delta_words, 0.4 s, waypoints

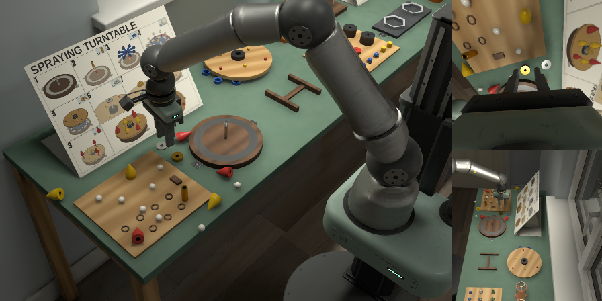R -145 889 972, 0 100 0, -60 0 80, 32. Camera 978, 0 69 72, 100 -1 0

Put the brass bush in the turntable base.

R right 30 up 10 near 100 tipaway 0
